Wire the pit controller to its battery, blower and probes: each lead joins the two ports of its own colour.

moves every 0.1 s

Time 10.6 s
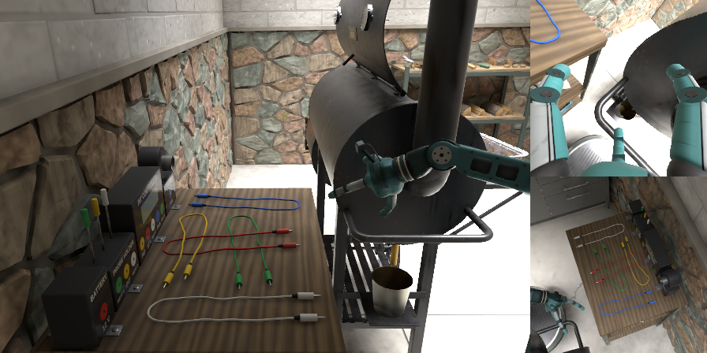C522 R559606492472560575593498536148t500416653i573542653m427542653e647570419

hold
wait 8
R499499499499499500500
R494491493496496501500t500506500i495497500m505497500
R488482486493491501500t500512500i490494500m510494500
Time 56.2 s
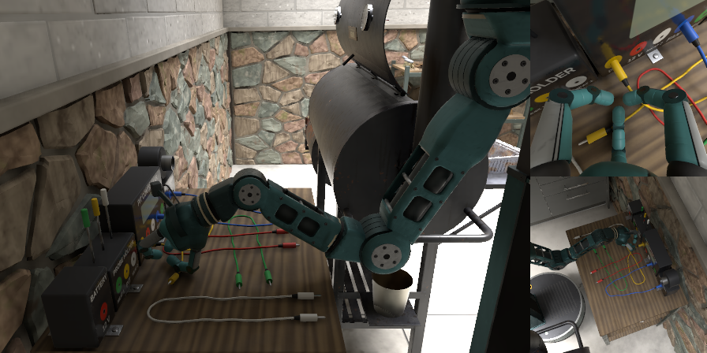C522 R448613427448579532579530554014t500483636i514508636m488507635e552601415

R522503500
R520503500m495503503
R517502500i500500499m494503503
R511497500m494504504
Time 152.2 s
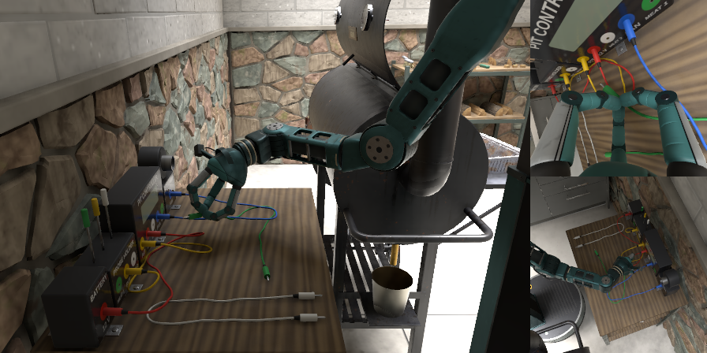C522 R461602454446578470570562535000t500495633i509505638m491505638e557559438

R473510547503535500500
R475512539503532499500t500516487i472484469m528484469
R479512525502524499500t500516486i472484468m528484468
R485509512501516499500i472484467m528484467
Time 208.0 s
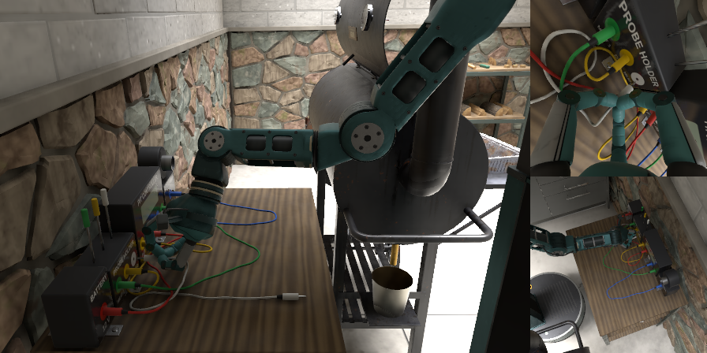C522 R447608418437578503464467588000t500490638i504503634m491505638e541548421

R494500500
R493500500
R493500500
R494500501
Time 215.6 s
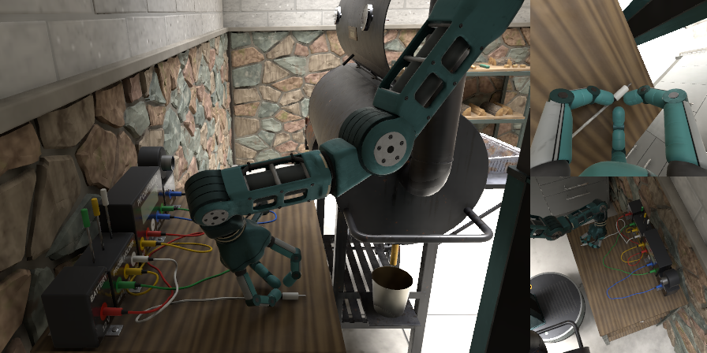C522 R505614400559581500540471413017t500483637i515508637m485508636e540546401

R503510500
R501507500
hold
hold
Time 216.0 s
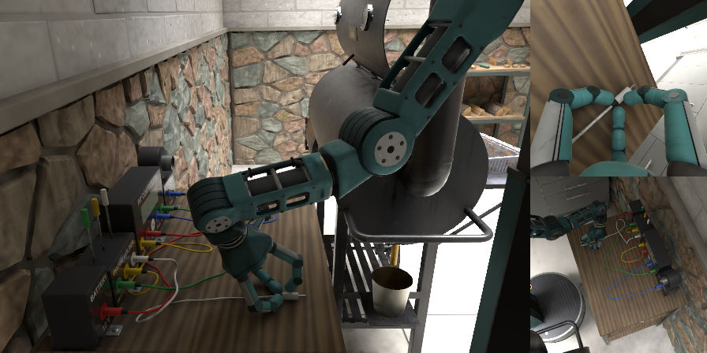C522 R506616399558581500540471413017t500483637i515508637m486508636e540546401

hold
Rt500501500i499500500
Rt500505500i495497500m504498501
R500502501
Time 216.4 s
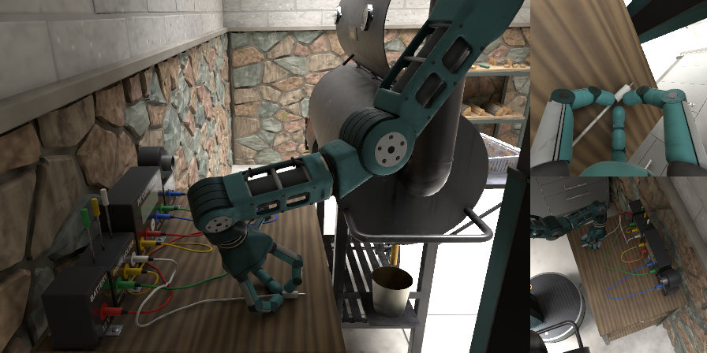C522 R506616399558581500540471413012t500486637i512507637m487507636e540546401

Rt500505500i495497500
Rt500505500i495497500m504498500
Rt500500499i499500500m504497500
Rt500501499i498499499m501499499
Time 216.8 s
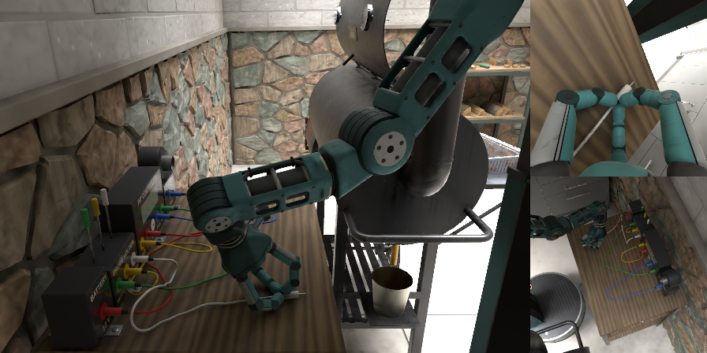C522 R505616400558581500540471413006t500489637i510506637m490506638e540546401

Rt500503496i495497496m505497495
Rt500504497
Rm505497495
Rt500505497i497498499m506496495
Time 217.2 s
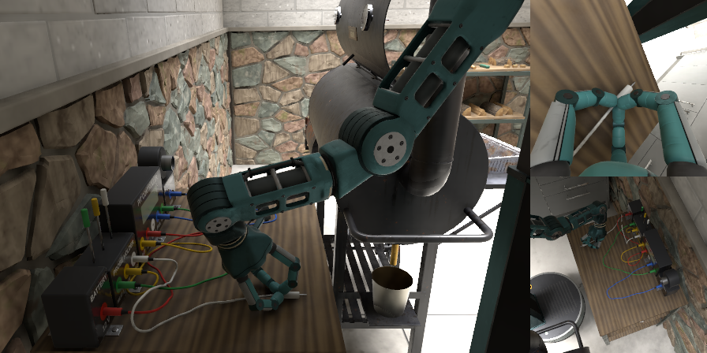C522 R506617400558581499540471413002t500489636i506503633m491505636e540546401

Rt500505497i497498499
Ri496498498m507496495
Rt500506496
Ri495497497m508495494
Rt500507495m509495493
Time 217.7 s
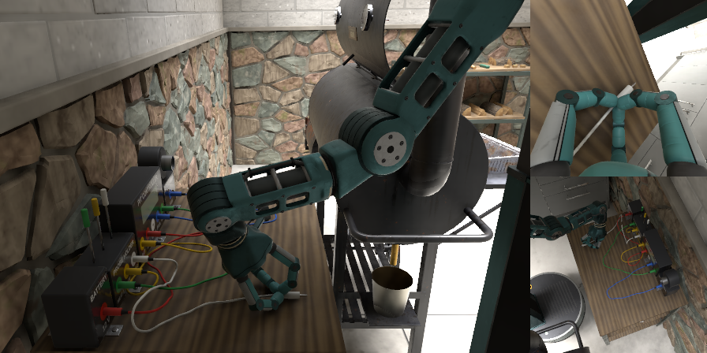C522 R506617400558581499540471413001t500490636i505503633m491505636e540546401

Ri494496496m510494493
hold
Rt500509494i493496495m511494491
Ri492495494m512493491
Rt500510493m513493490
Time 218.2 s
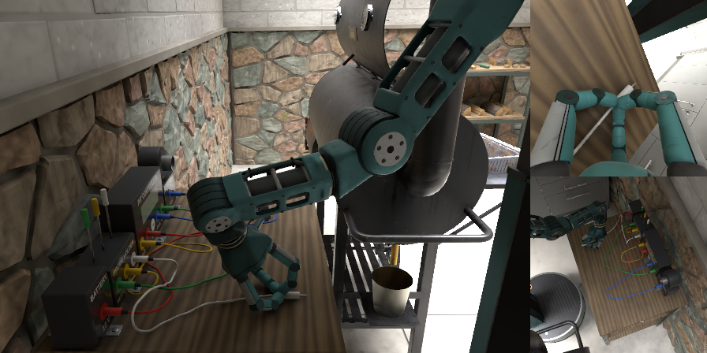C522 R505616399558581499540471413001t500490636i505503634m491505637e540546401

Ri491495493m513492489
Rt500511492i490494492m514492488
hold
Rt500512491i489494491m515491487
hold
Rt500513491i488493490m516490486
Rt500513490i487493489m517490485
hold
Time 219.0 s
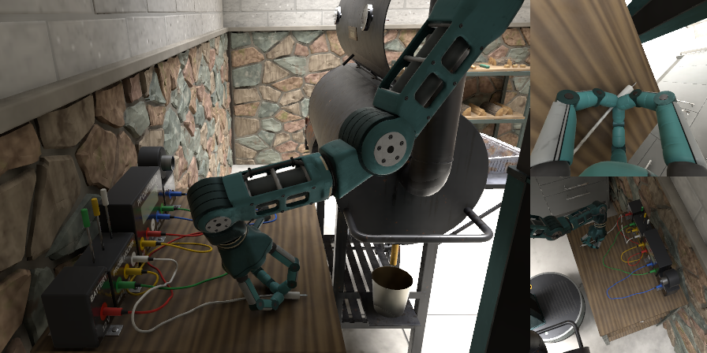C522 R505616400558581499540471413001t500490637i505503634m491505637e540546401

R500496501500502499500t500515488i486492487m518489483
R498487501500505498500
R490476506500513497500i485491486m520489482
R479469513500523496500t500516487m520488481
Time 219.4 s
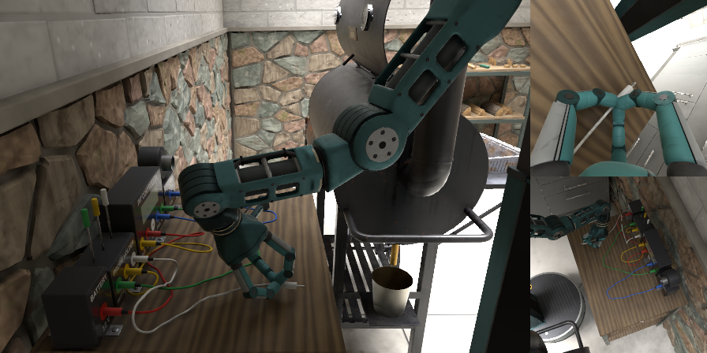C522 R503610401560580492528469409001t500490637i505503634m491505637e538545402

R473472520499530498500i484491485m521488480
R471479524499532500500t500517486i483490484m521488479
R473486525499532502500i483490483m522487478
R474489525499532503500
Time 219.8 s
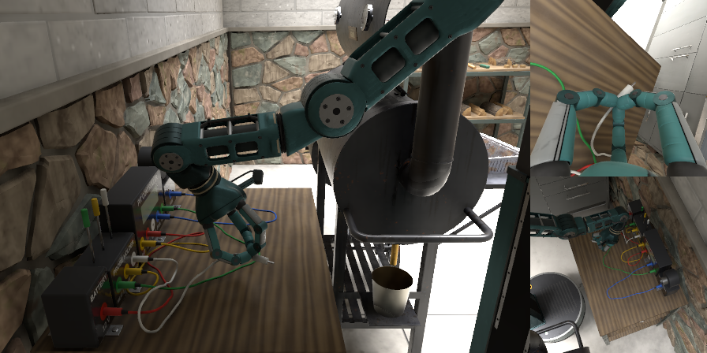C522 R491602410549580464485468407001t500490637i505503634m491505637e525534412

R477492525498531504500t500518485i482489482m523487477
R478494525498531505500
R479496525499532505500
R479498524499532505500
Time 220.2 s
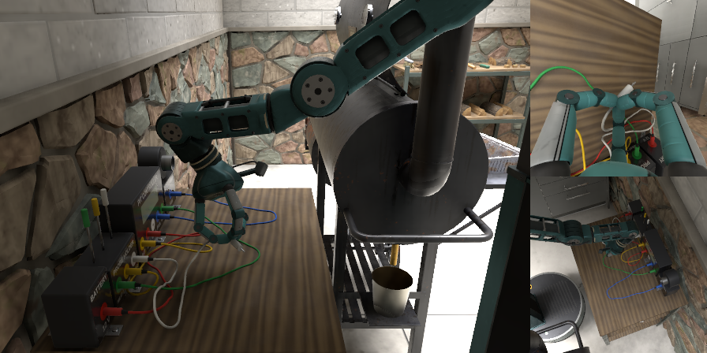C522 R481599419523581446447463423000t500490637i504503634m491505637e521529425

R479498524498532506500t500519485
R481499524498531506500
R482500523498531506500
R482501522498532505500t500519484
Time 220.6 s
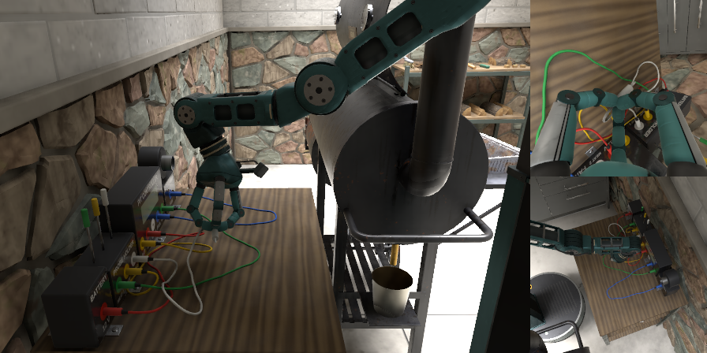C522 R472599429490580440422456455000t500490637i504503634m491505637e524531434

R483503521498532505500i481489481
R483503521499532505500
R484504520499532504500
R484504519499532504500
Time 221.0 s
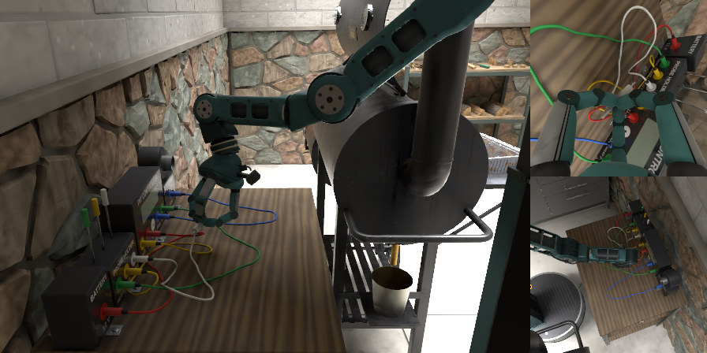C522 R464600438459577451413450495000t500490637i504503634m491505637e531536439

R485505518499532504500
R485506517500532504500
R485507516500532503500
R486507514500533502500
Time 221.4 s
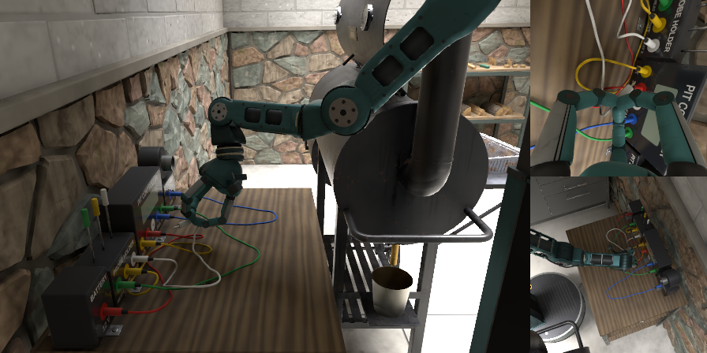C522 R457603445438574475422446533000t500490637i504503634m491505638e537541438

R486508512500533501500
R486508510501532501500
R487508508502532500500
R488508505502532500500
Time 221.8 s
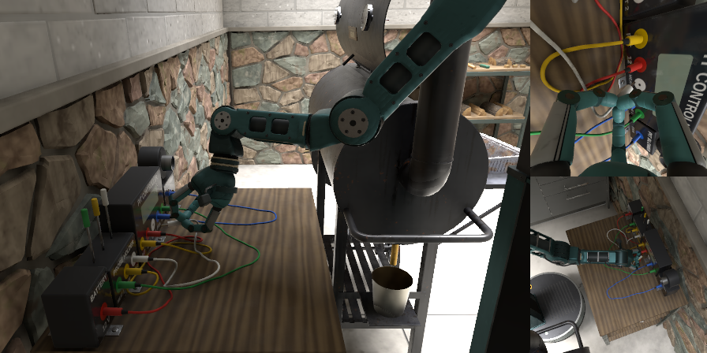C522 R451606450433574507446445564000t500490637i505503634m491505638e541545434

R490507503502528499500
R492505502501521499500
R495502501501513499500
hold
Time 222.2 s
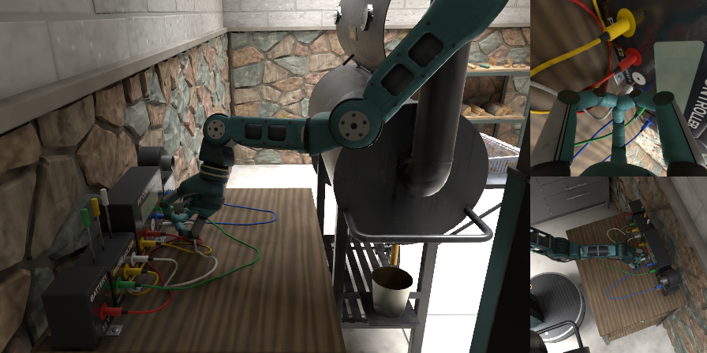C522 R448608451439575526464445575000t500490637i505503634m491505638e539545430

hold
hold
hold
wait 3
R499500500500499501500
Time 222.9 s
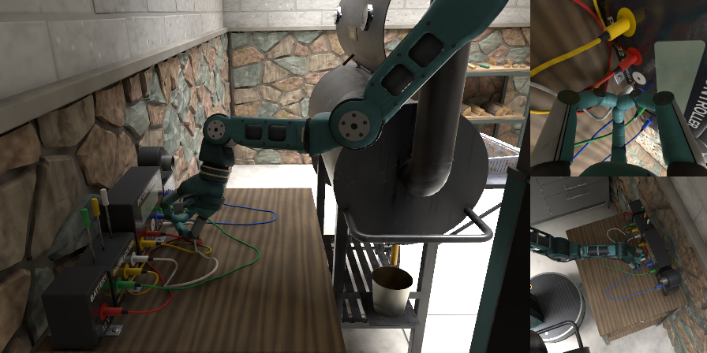C522 R448608452439575526464445575000t500490637i505503634m491505638e539545430

R497500501
R496501501500500501500
R494500501
R494500500
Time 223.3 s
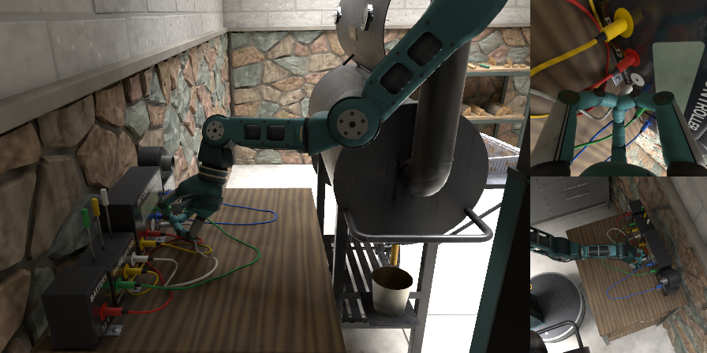C522 R447608452438574525464444575000t500490637i505503634m491505638e538544430

R493499500
R494499500
R491498500t500521481i479488477m526485472
R489499500t500523479i477487473m528484468
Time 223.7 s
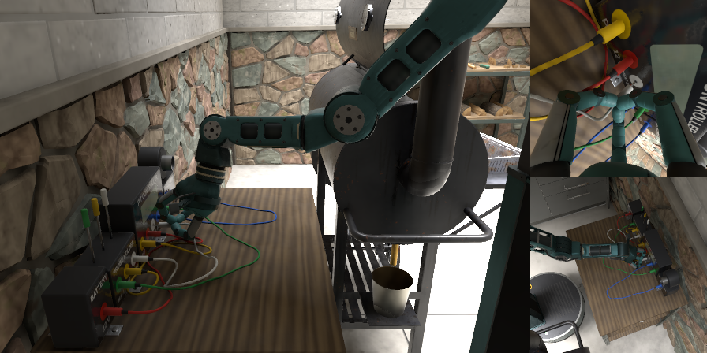C522 R446608452438575525464445575000t500490637i504503634m491505637e536543431

R487498500t500525476i475486470m529483464
R485497501
R482496501
R480496501
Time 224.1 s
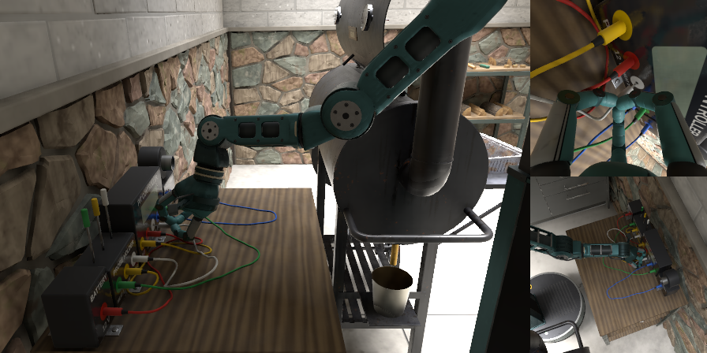C522 R446609452439575525463445575000t500490637i504502634m491505637e534541431

R478495502
R497503500500500499500
Ri477487472
hold
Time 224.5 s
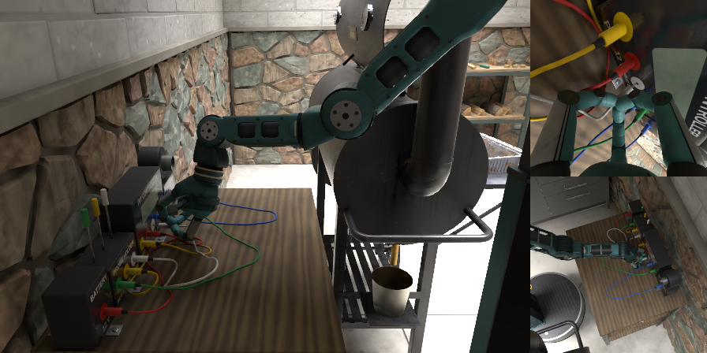C522 R446610451440576525462446575000t500490637i503502634m491505638e534541431

R496500501m530483464
hold
hold
R498500500
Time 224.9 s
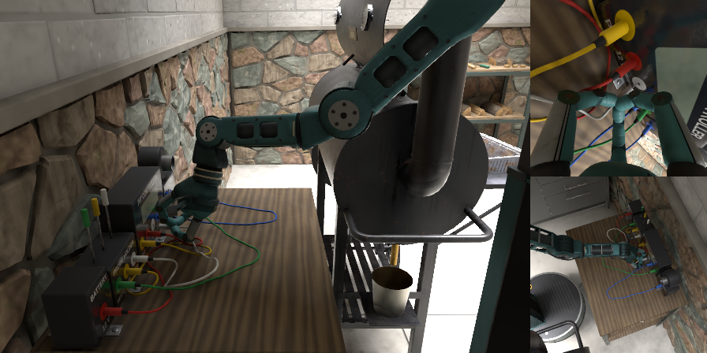C522 R446610452440576525463446575000t500490638i503502634m491505638e534541431

R499500500
R500500500
R500499500
hold
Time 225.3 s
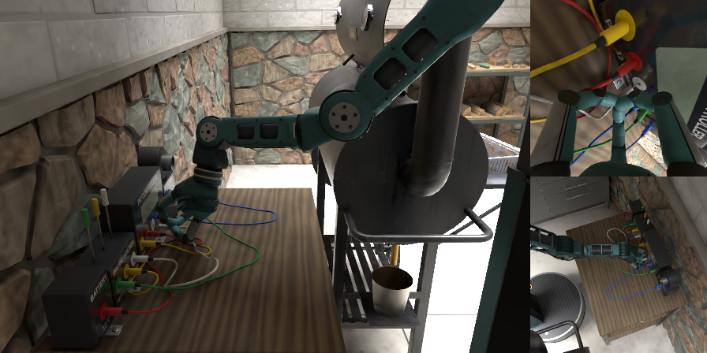C522 R446610451440576525463446575000t500490638i503502634m491505638e535542431

Rt500523479i479488476m528484469
Rt500520483i482490481m524486475
Ri483490482m524486476
hold
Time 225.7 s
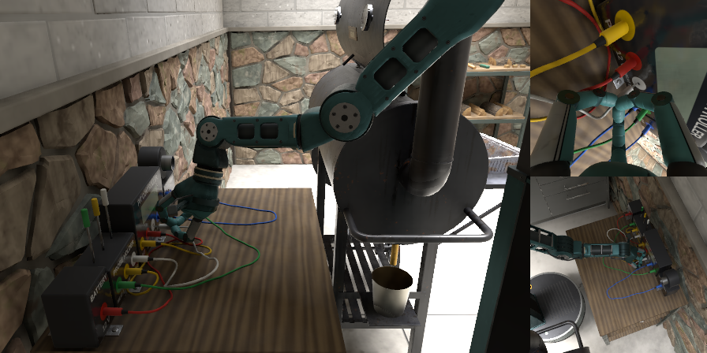C522 R446610451440576525463446575000t500490638i503502634m491505638e535542431

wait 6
Ri482490481
hold
hold
hold
hold
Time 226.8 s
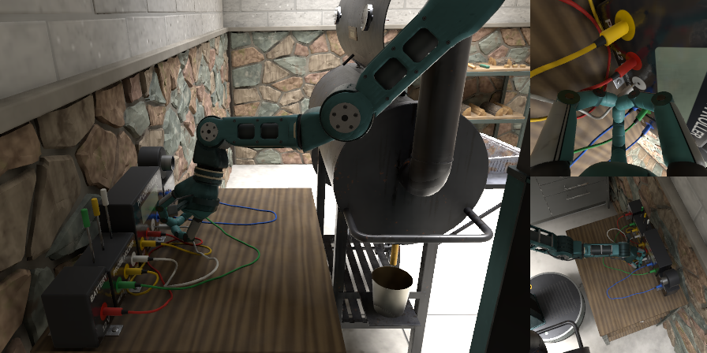C522 R446610451440576525463446575000t500490638i503502634m491505638e535542431

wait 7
Rt500521482i481489479m526485473
Rt500523479i479488475m528484469
Rt500525477i477487472m530483465
Rt500526476i476486470m530482463
hold
R500500500
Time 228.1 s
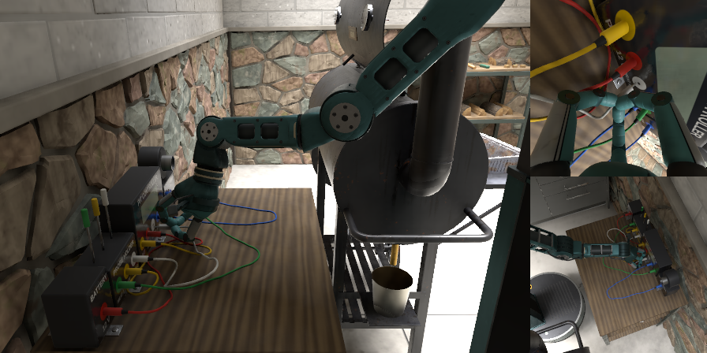C522 R446610451440576525463446575000t500490638i503502634m490505638e535542431

R501500500t500526475
R501500501503499501500t500525477i477487472m529483466
R501499501506498501500t500522480i480488477m527485471
R501497500507498500500t500520483i482489480m525486475
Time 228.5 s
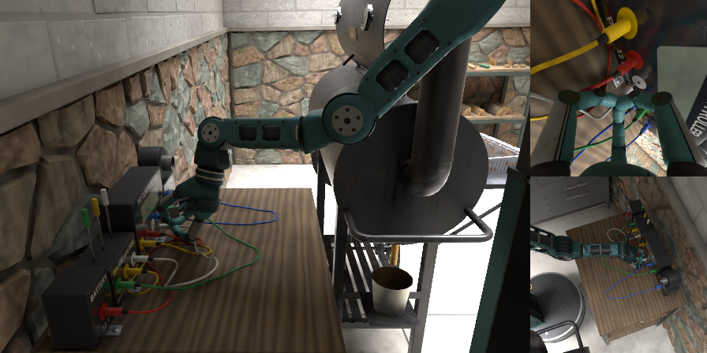C522 R446609452439574527462443573000t500490638i503502635m491505638e537543430

R500497500507498500500
R499498500
R498500500
R497500501
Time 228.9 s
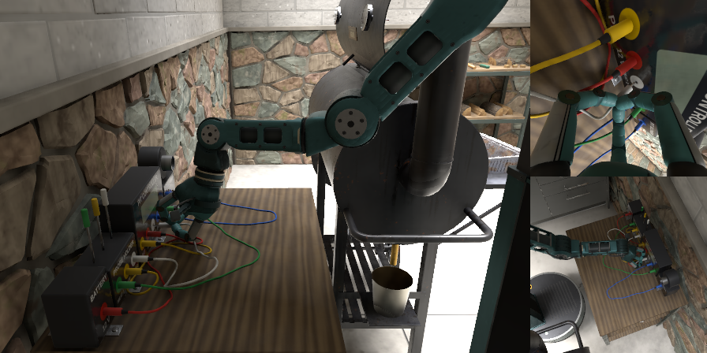C522 R446608452438573530461438568000t500490638i503502635m491505638e537544429

R495500501
R494499500t500522481i479488477m527485471
R493499500t500524478i477487473m529483467
Rt500526475i476486469m531482463
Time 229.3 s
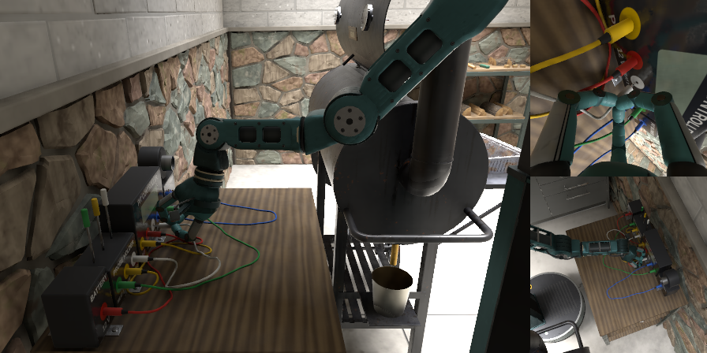C522 R446609452439573530461439568000t500490638i503502635m490505638e536543429

hold
hold
hold
R497499500
R501500500
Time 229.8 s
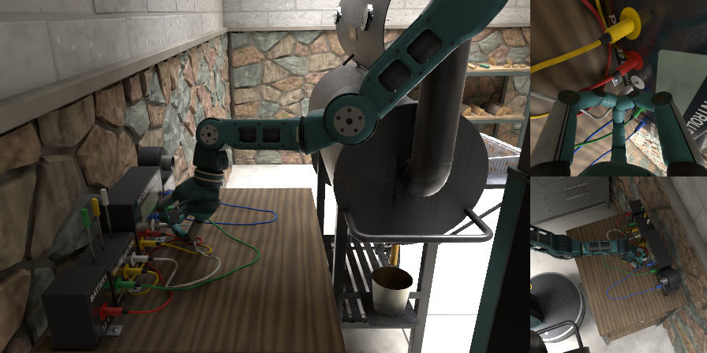C522 R446609452439573530461439568000t500490638i503502635m491505638e536543429

R502501500500500500500
R503501501t500525477i476486471m530483465
R503499501499498502500t500522480i479488476m527485471
R503498501498497504500t500520483i481489480m525486475
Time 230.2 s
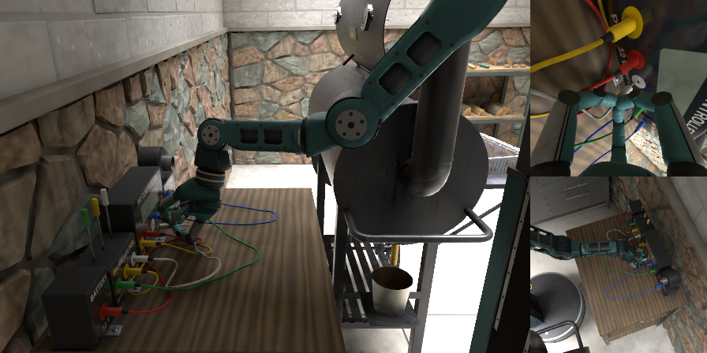C522 R447609452438573529461439568000t500490638i503502635m491505638e538545429

R501498500499497503500
R498499500
R496500500i481489479m525486474
R496500500
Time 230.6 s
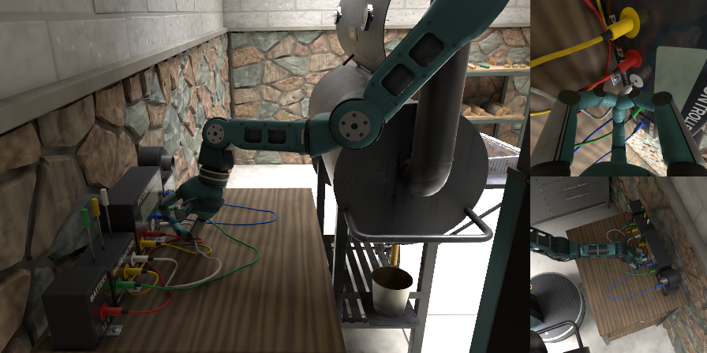C522 R446608452435571527460438568000t500490638i503502635m491505638e539545429

R497500499
R496499500t500522481i480488477m526485472
R494499500t500524478i478487473m528484468
R493499500t500525476i476486470m530483464
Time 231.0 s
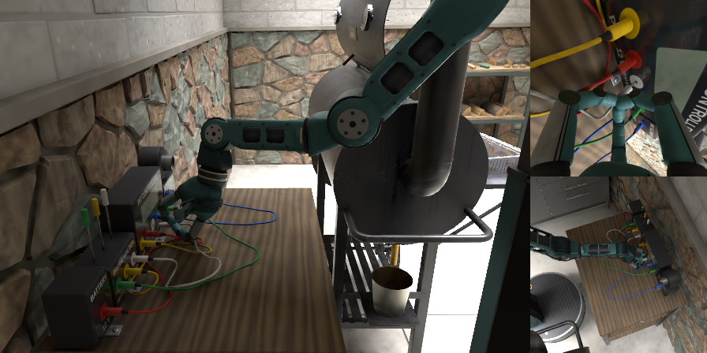C522 R446608452436572527460438568000t500490638i503502635m491505638e538544429

R493499500500500501500t500526475i475485468m531482462
hold
hold
hold
hold
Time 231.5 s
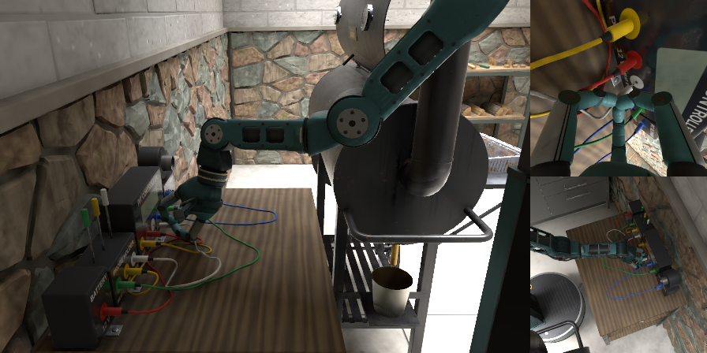C522 R446608452436572527460439568000t500490638i503502635m491505638e538544430

hold
R493498500
hold
hold
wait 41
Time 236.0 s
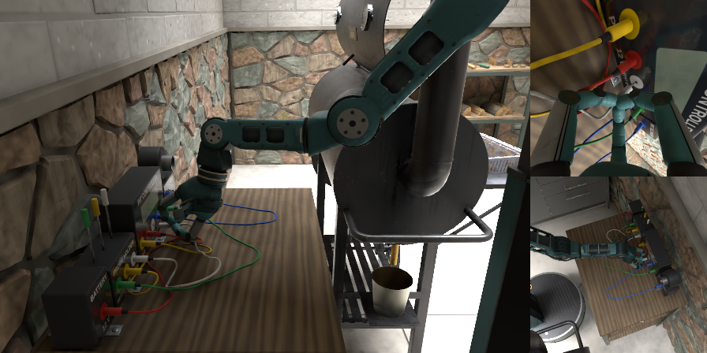C522 R446608452436572527460439568000t500490638i504502636m491505638e538544429

hold
hold
hold
Ri474485467
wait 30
R497500501
R500501501
R502501500500500500500
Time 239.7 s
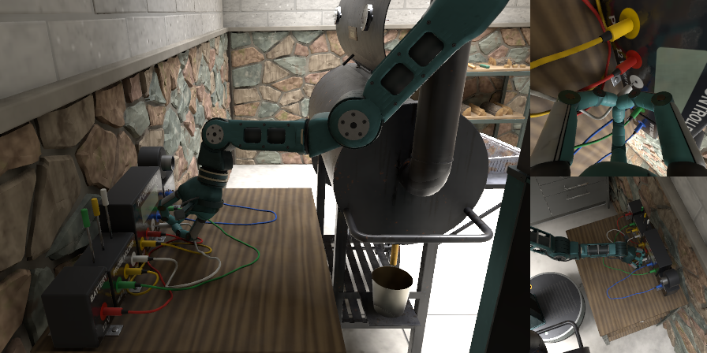C522 R446608452435571527461438568000t500490638i504502636m491505638e539545429

R504501500
R506500500t500524478i477486472m529484467
R506500500t500521481i480488477m525485473
Rt500521482i480489478m525486474
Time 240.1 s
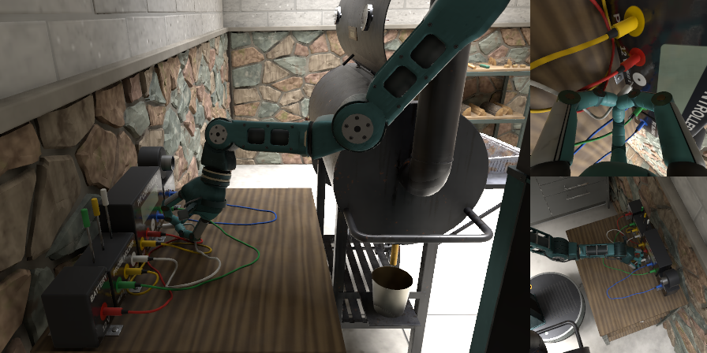C522 R448609452435571527460438568000t500490638i504502636m491505639e540546429

hold
hold
hold
hold
hold
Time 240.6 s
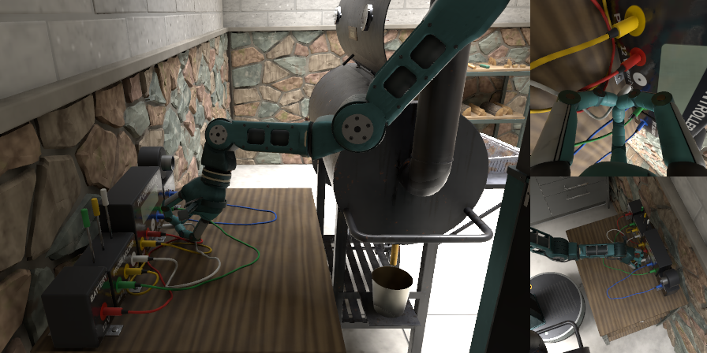C522 R448609452435571527460438568000t500490639i504502636m491505639e541546429

R500497499
R500495498
R498494498
R497495498
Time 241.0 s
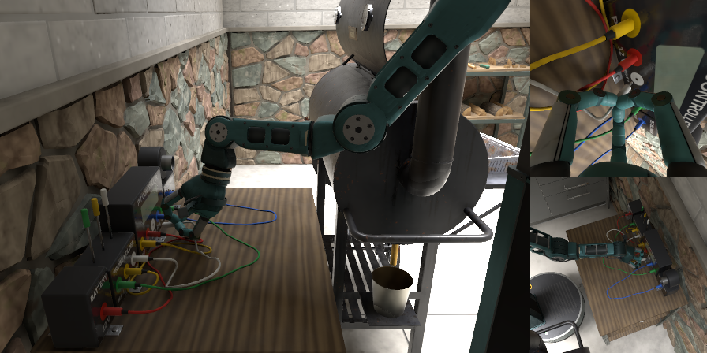C522 R448607452435571527460438568000t500490639i504502636m491505639e541546429

hold
hold
hold
R500499500
R499498499
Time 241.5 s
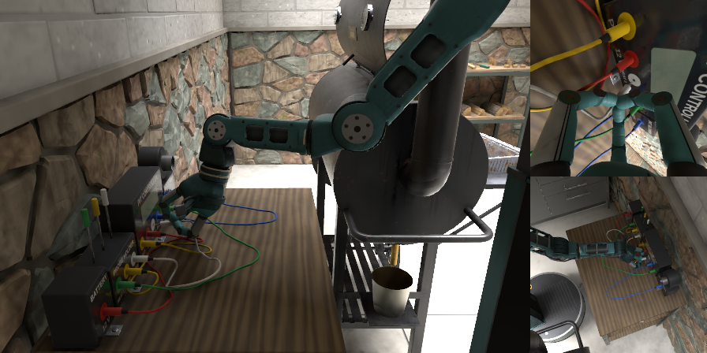C522 R447606451435571527460438568000t500490639i504502636m491505639e540546429

R498498499
R497499500
R496500500
R496500500
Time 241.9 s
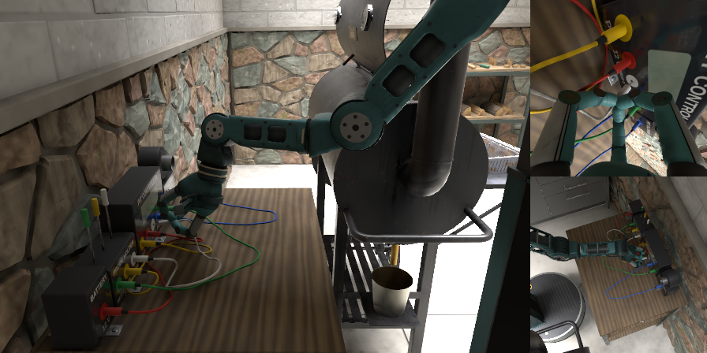C522 R446606451435571527460438568000t500490639i504502636m491505639e539545429

R498500500
hold
hold
R500501500
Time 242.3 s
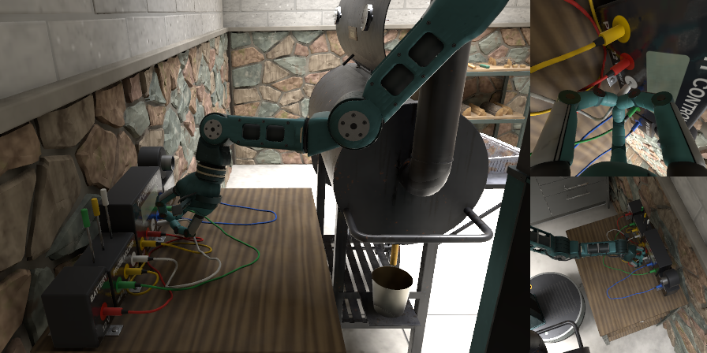C522 R446606451435571527460438568000t500490639i504502636m491505639e539545429

R500502501
R499503501
R499503501
R498503501
